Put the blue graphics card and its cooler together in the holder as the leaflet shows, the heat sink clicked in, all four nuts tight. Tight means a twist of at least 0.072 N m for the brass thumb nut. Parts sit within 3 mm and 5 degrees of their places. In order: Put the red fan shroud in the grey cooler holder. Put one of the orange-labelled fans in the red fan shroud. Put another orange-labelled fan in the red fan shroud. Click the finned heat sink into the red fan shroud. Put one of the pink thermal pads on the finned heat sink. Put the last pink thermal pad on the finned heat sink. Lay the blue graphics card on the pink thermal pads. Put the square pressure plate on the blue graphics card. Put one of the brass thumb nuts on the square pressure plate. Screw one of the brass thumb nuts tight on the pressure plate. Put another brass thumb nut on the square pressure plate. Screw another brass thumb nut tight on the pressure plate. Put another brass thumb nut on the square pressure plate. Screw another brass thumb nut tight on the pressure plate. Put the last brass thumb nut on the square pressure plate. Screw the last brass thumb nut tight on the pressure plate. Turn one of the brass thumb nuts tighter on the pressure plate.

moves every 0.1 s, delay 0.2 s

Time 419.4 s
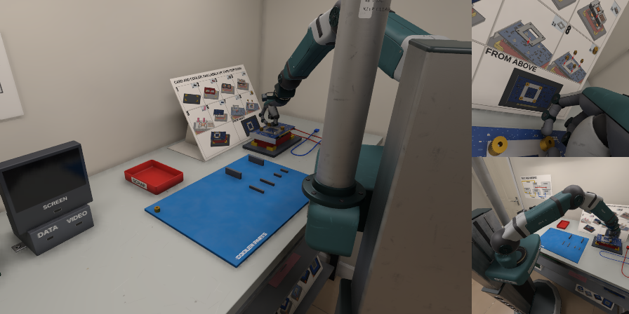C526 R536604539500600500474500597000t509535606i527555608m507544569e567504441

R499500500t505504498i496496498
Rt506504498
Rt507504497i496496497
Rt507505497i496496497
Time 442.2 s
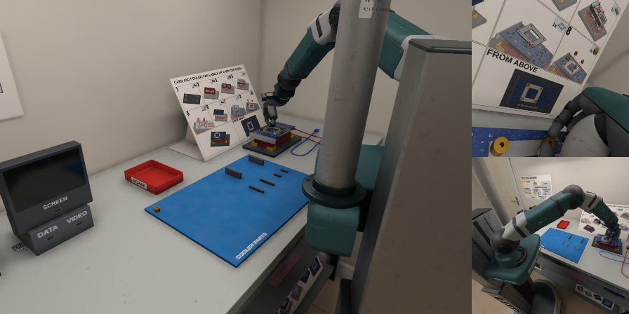C526 R536604539499600500474500597006t520532606i518561608m507544571e567504440

Rt501500500i500501500
Rt500499501m500500502
Rt498499500i499502499m499500504
Rt498499500i500501500
hold
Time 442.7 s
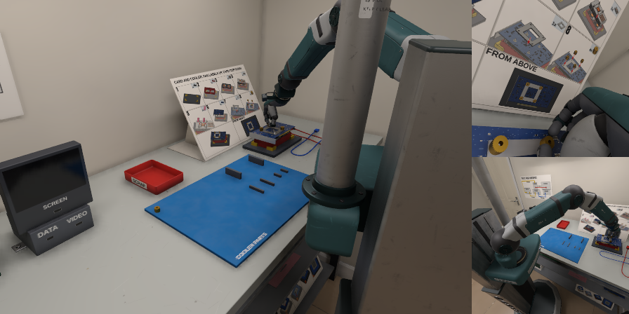C526 R536604539500600500474500597008t519531607i518563608m507544572e567504440

R501499500500499499500
hold
hold
hold
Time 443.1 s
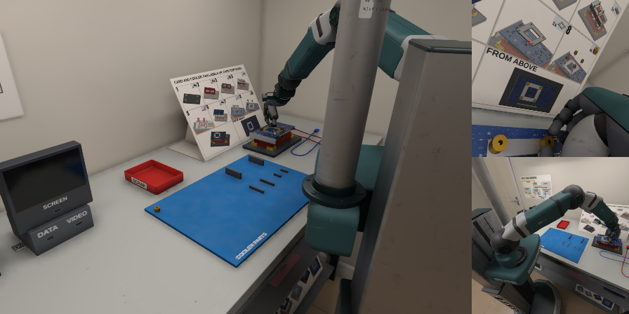C526 R536603539500600500473500596009t518530606i518564608m506544574e567504440

Rt500505500i500495500
hold
Ri500494500
Rt500498500i501494500
R499500501i501494500
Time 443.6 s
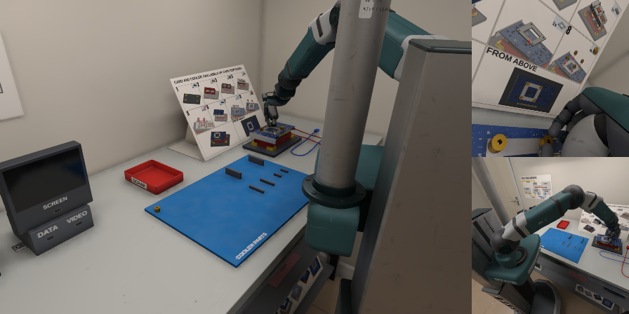C526 R536603539500600500473500596004t518533606i518560608m506544574e567503440

Rt500499499i500498498
Rt500504498i500498497m500500498
Ri500498497m500500497
Rt501505498i501497498
Ri501496499m500500497
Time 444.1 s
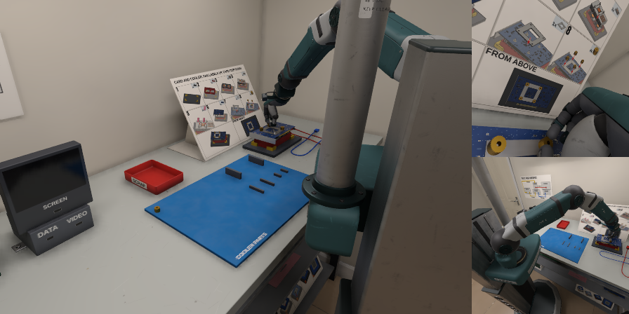C526 R536603539500600500473500596003t518532606i518557608m506544574e567504441

R500500500m500500497
Rm500500497
Ri500496498m500500497
hold
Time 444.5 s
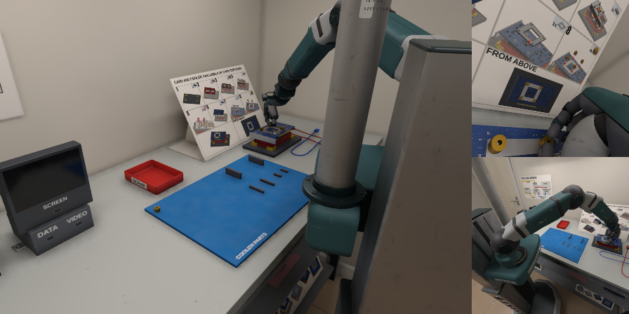C526 R536603539500600500473500596002t518534606i519557608m506544570e567504440

Rm500500497
hold
Rm500500497
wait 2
Rm500501498
hold
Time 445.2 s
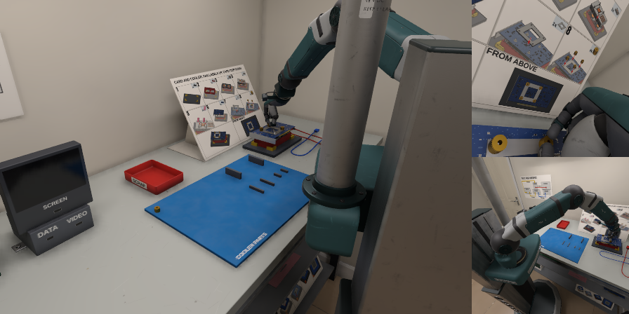C526 R536603539500600500473500596002t518534606i518557608m506544564e567504440

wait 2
Rt500503499i500498499m500500501
Rt500499500i500504500m500500502
Rt500498500i501505500m500499503
R501500501t497498500i504503500m500499503
Rt493500500i507500500m500500503
R501500500t490501500i508497500
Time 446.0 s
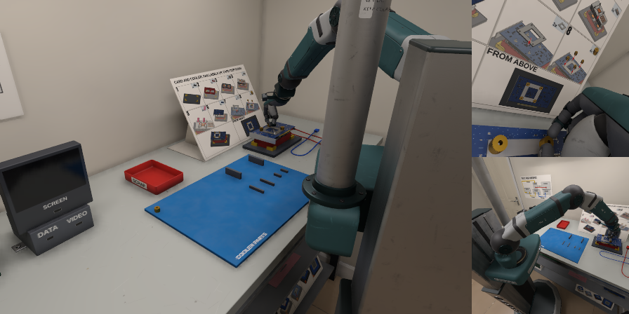C526 R536603539500600500473500596005t518533606i518560608m506545564e567504440

Rt492502500i506496500m500500502
Rt497504499i502495499
Rt503506499i498493499
Rt505508499i495493498m500500501
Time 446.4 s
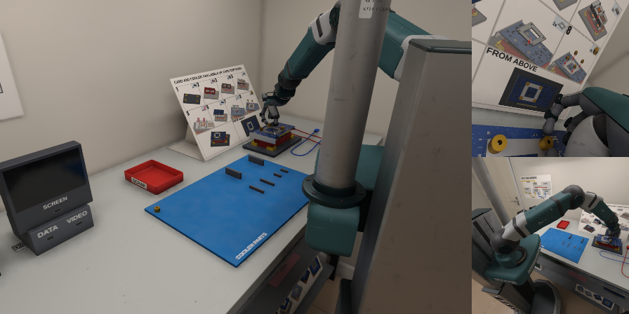C526 R536604539500600500473500596004t508533606i527559608m506544567e567504441

Rt505505499
Rt505504499
Rt505504498
Rt506504498i497496497
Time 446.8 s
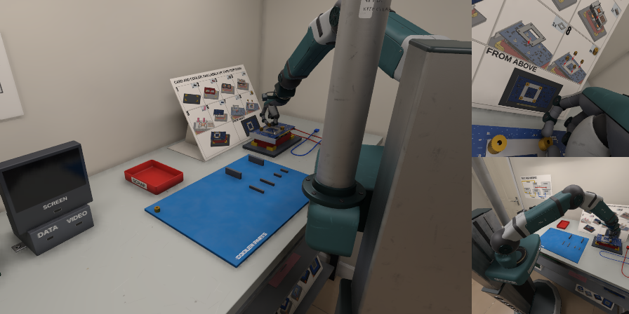C526 R536603539500600500473500596000t509537607i525555609m506544568e567503440

Rt506504498i496496497
Rt507504497m500500501
Ri497495497
R499501500t506505497
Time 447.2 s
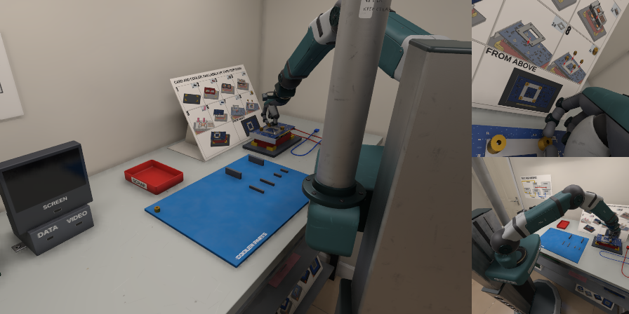C526 R536603539500600500473500596000t512535607i523556609m506544569e567503440

Ri499495497
Rt504499499i499501499
Rt503498499i499504499
Ri499505499
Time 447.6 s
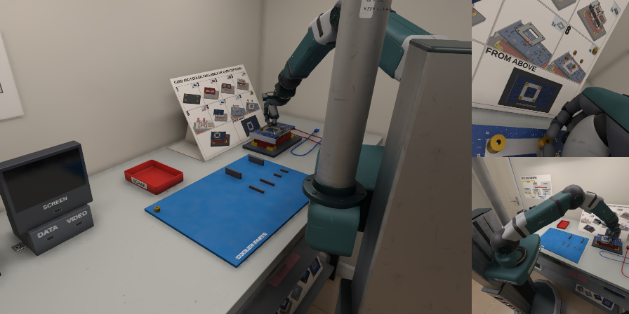C526 R537603539500600500473500596002t516534607i519557609m506544570e567504441

Rt499498500i501503500
Rt494500500i506501500
Rt490501500i509498500
R502499500t490502500i509496500
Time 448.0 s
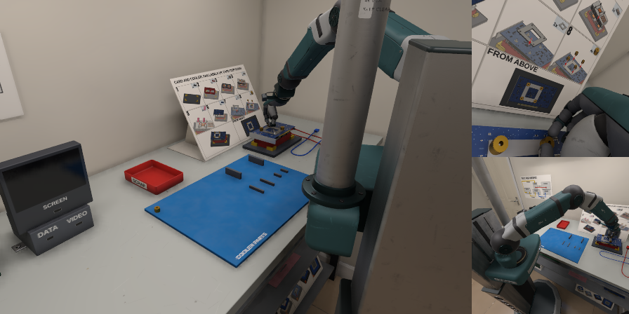C526 R536604539500600500473500596006t519532606i518562608m506544570e567504440

Rt494503500i504495500
Rt500505499i499494499
R500500500t505507499i496492498
Rt506506499i496494498
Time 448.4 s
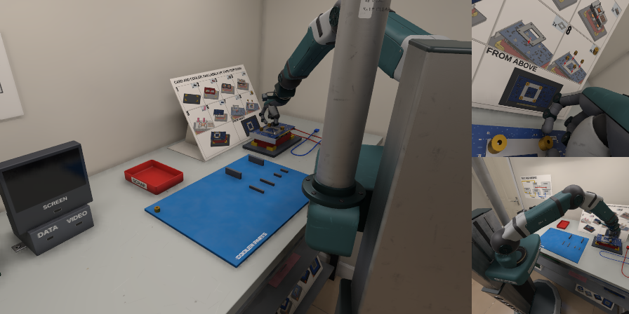C526 R536603539500600500473500596003t508533606i528558608m506544570e567503440

hold
Rt505504499i496496498
Rt505504498
Rt506504498i496496497
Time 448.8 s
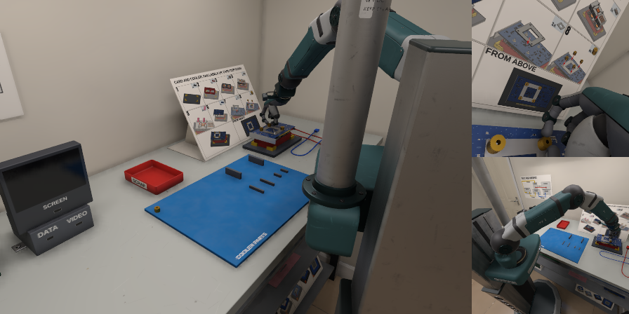C526 R536603539500600500473500596000t510537606i526555608m506544570e567503440

R499502500t507504497i496496497
Rt507504497
Rt507505497
Rt506506497i499495497
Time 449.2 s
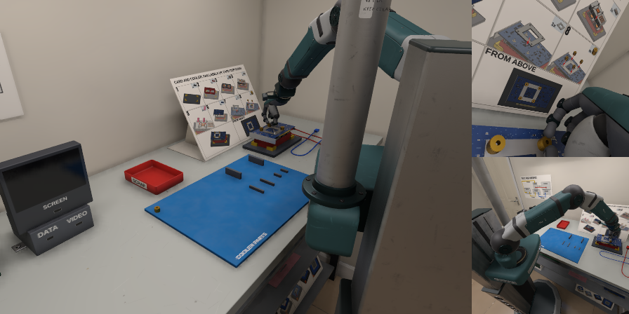C526 R536603539500600500473500596001t512535607i522556609m506544570e567503441

Rt504500499i499500500
Rt503499499i499503500
Rt503498499i499505500
R499501500t501498500i500504500
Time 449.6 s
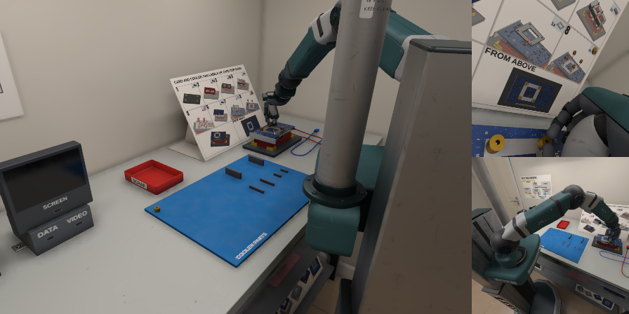C526 R537603539500600500473500596002t517534607i519557608m506544570e567504441

Rt496499500i504502500
Rt492500500i508499500
R502500500t489502500i509496500
Rt493503500
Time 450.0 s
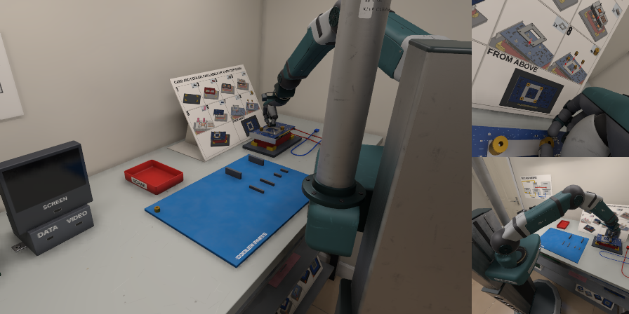C526 R536603539500600500473500596006t518532606i519562609m506544570e567504440

Rt498504500i501494499
Rt503506499i497493498
Rt505507498i496492497
Rt505505499i496495498
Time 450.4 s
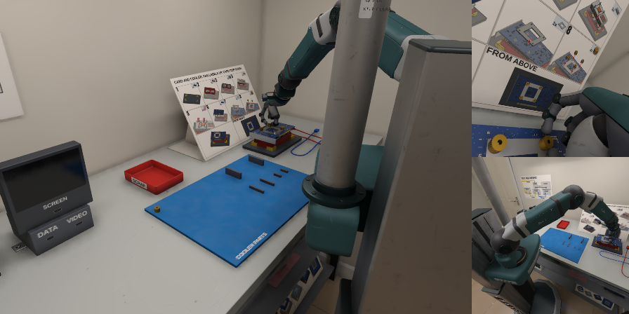C526 R536604539500600500473500596001t508534606i528557608m506544570e567504441

hold
Rt505504498i496496497
Rt506504498i496495497
Rt506504497i496495496
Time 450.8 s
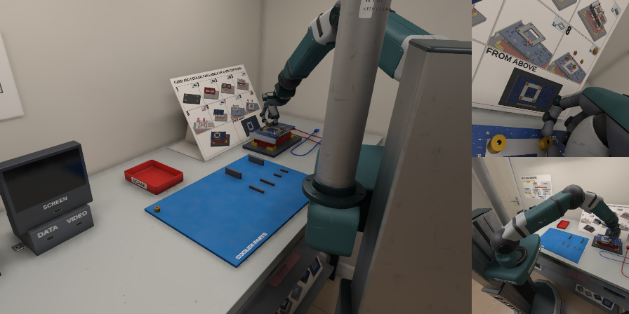C526 R536603539500600500473500596000t510536607i525556609m506544570e567503440

Rt506504497i496495497
Rt506505497
R499500500i498495497
Rt504505497
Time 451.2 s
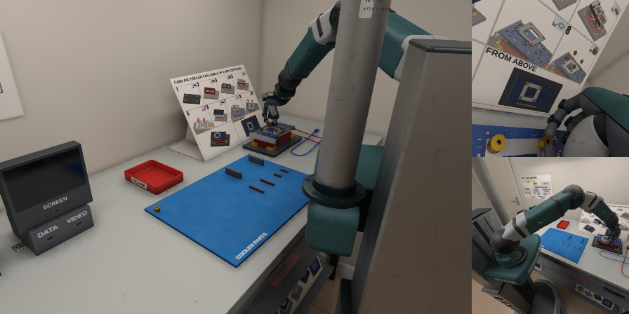C526 R536603539500600500473500596001t515534607i521557609m506544570e567504441

Rt502499499i499501499
Rt503498499i500504499
R499500500t502497500i500505500
Rt498498500i502503500
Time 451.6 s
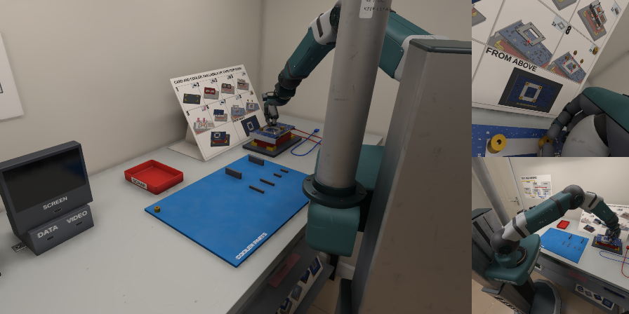C526 R536603539500600500473500596002t517534606i518557609m506544570e567504441

Rt492500500i506500500
Rt489502500i509497500
R502500500t490503500i508497500
Rt496503500i503495499
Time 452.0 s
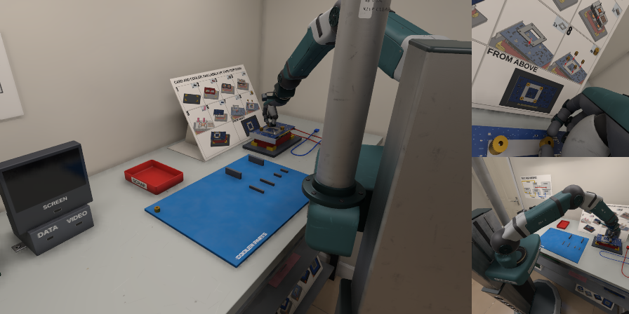C526 R536603539500600500473500596006t516531606i521561608m506544570e567504440

Rt502506499i499494498
Rt505507499i495492498
Rt506506499
R500500500t505504499
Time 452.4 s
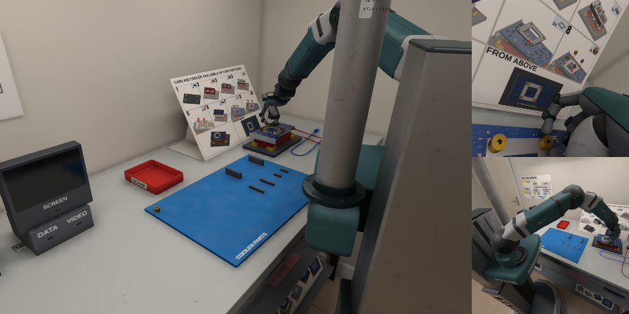C526 R536604539500600500473500596000t508535606i527556608m506544570e567504441

Rt505504498i497495497
Rt505504498
Rt505504497i496496496
Rt506504497i496496497
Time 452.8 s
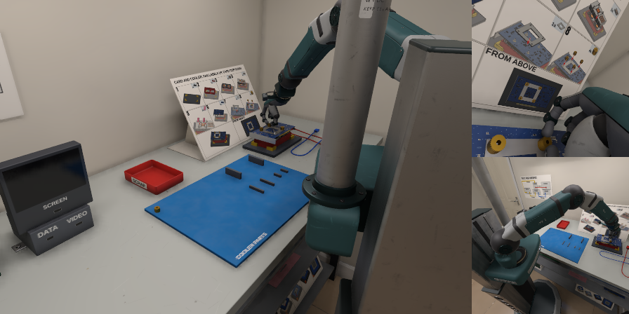C526 R536603539500600500473500596000t511536607i525556609m506544570e567503440

R499501500t507504497i496496497
hold
Rt506505497
Rt503499500i499500500
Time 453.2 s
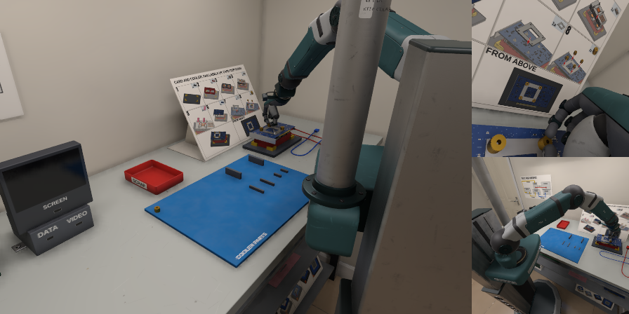C526 R536603539500600500473500596001t514535606i520557609m506544570e567504441

Rt503499499i499503499
Rt503497499i499505499
Rt501498500i501504500
Rt495499500i505501500
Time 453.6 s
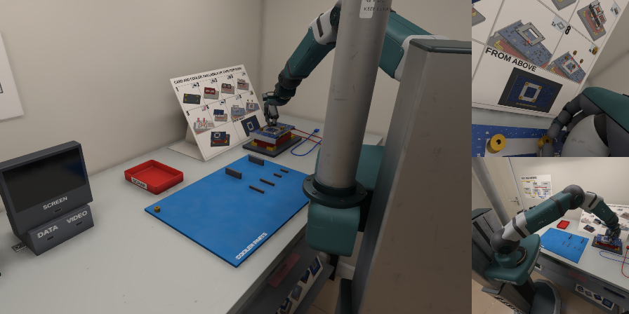C526 R536603539500600500473500596003t517533606i518558609m506544570e567504441

Rt490501500i508498500
R502499500t489502500i509496500
Rt493503500i505496500
Rt499505500i500494499
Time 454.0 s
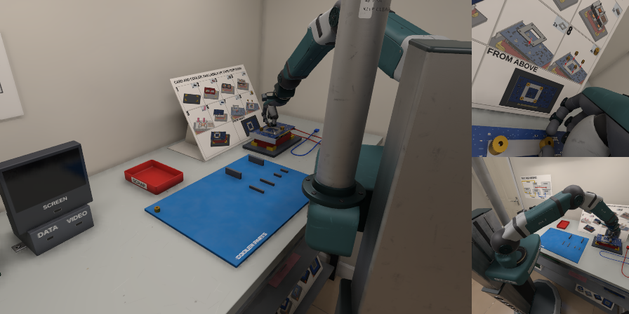C526 R536604539500600500473500596006t514532606i523561608m506544570e567504441

Rt504507499i496493498
Rt505507499i495493498
Rt505504499
Rt505504498i497496498
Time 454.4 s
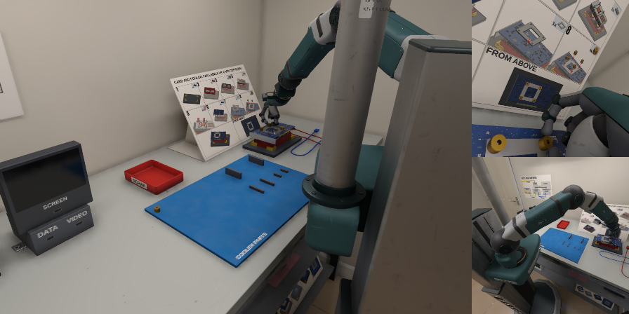C526 R536603539500600500473500596000t509537606i526555608m506544570e567504441

R500501500t506504497
Rt506504497i497496497
Rt507504497i497496497
R499501499t507505497i496496497
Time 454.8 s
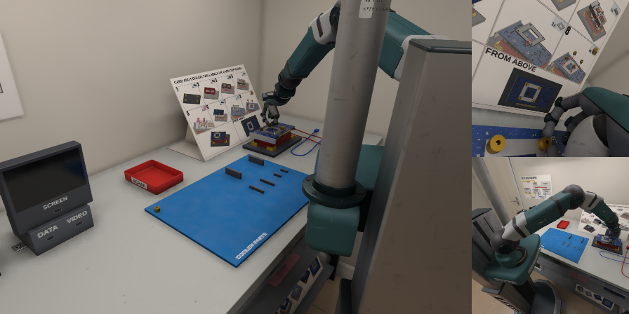C526 R536603539500600500473500596000t511536607i524556609m506544570e567503440

Rt507505497
hold
Rt505506497
Rt503499499i499502500
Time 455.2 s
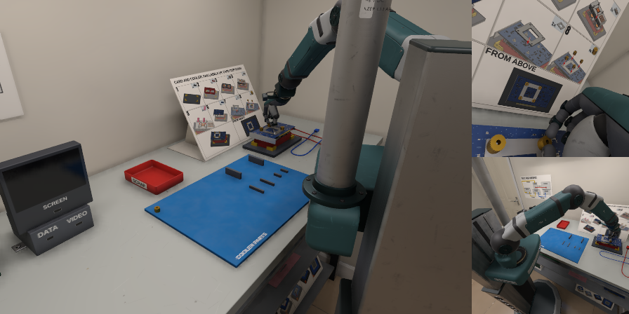C526 R537603539500600500473500596002t515534607i520557609m506544570e567503440

Rt503498499i499505500
Rt501497500
Rt497498500i503503500
Rt492500500i507499500
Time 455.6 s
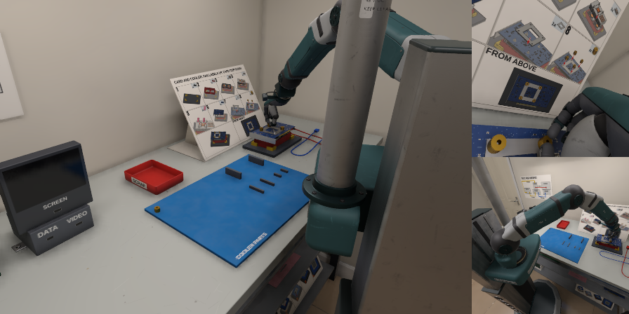C526 R536603539500600500473500596003t518533606i518559608m506544570e567503440

R502499501t490502500i510497500
Rt492503500i507495499
Rt497504500i502495499
R500500500t502506499i497493498
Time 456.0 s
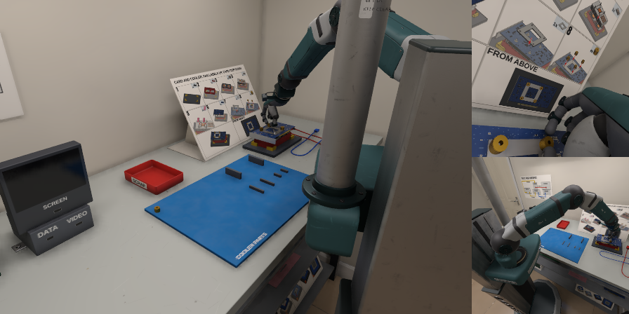C526 R536603539500600500473500596005t512532606i525561609m506544570e567504440

Rt505507498i496492498
Rt505505499i496495499
Ri497496498
Rt505504498i496496498
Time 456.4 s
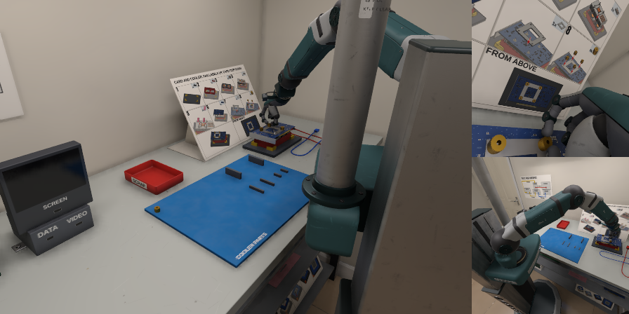C526 R536603539500600500473500596000t509536606i526555608m506544570e567504441

Rt506504497i497496497
Rt507504497i497496497
R499501499t507505497i496496497
R499501499t507505497
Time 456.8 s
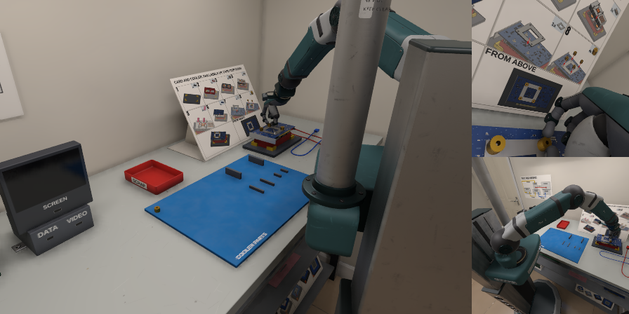C526 R536603539500600500473500596000t511535607i524556609m506544570e567504441

Rt506505497
hold
Rt503499500i499501500
Rt503498500i499504500
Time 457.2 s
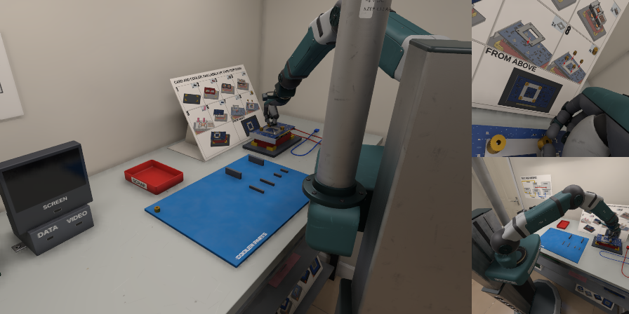C526 R536603539500600500473500596001t516534606i519557609m506544570e567503441

Rt502497500i499505500
Rt499498500i502504500
Rt494499500i506501500
R502499500t490501500i509497500
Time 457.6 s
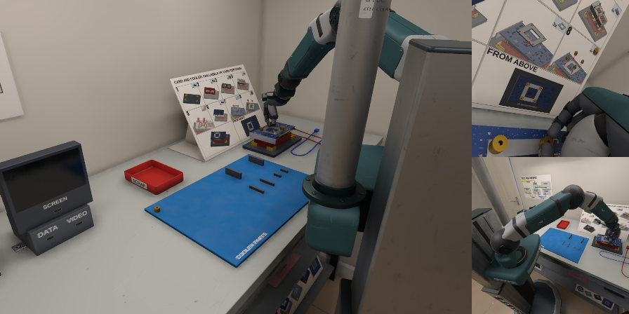C526 R536603539500600500473500596005t519533606i518560609m506544570e567504440

Rt490502500i508496500
Rt494503500i504495499
R500500500t500505499i499494498
Rt504507499i496492498
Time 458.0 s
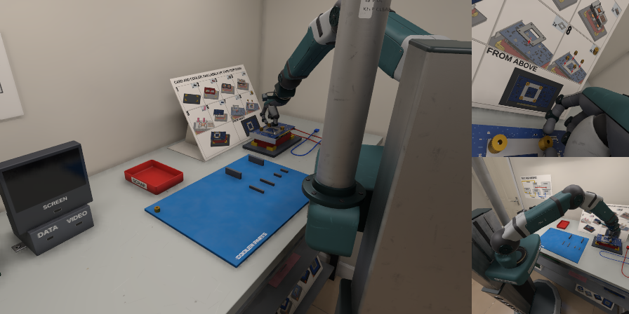C526 R536603539500600500473500596005t510532606i527560609m506544570e567503440

Rt506506499i496494498
hold
Rt505504498i496496497
R500501500t505504498
